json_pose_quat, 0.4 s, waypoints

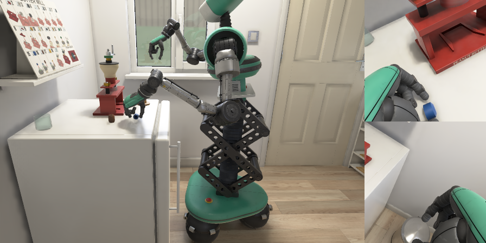R 459 -104 1071, -3 15 -99, 98 20 0, 17, tips 15 24 124, 15 70 125, 7 43 74, -10 41 66, -21 39 60. L 423 394 868, 4 -32 -95, -99 -12 -1, 19, tips 15 -23 125, 15 -70 126, 6 -43 74, -10 -40 66, -21 -39 59. Base. Camera 56 1368 1219, 15 -93 -35, -99 -16 2
{"right": {"position": [0.459, -0.104, 1.071], "rotation": [0.057, -0.630, -0.773, -0.049], "gripper": 0.017, "thumb": [0.015, 0.024, 0.124], "index": [0.015, 0.070, 0.125], "middle": [0.007, 0.043, 0.074], "ring": [-0.010, 0.041, 0.066], "little": [-0.021, 0.039, 0.060]}, "left": {"position": [0.423, 0.394, 0.868], "rotation": [0.107, 0.738, -0.654, 0.125], "gripper": 0.019, "thumb": [0.015, -0.023, 0.125], "index": [0.015, -0.070, 0.126], "middle": [0.006, -0.043, 0.074], "ring": [-0.010, -0.040, 0.066], "little": [-0.021, -0.039, 0.059]}, "base": [0.000, 0.000, 0.000]}

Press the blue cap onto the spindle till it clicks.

{"right": {"thumb": [0.015, 0.025, 0.124]}, "left": {"position": [0.423, 0.393, 0.868], "rotation": [0.023, 0.747, -0.663, 0.035], "index": [0.015, -0.070, 0.125]}}
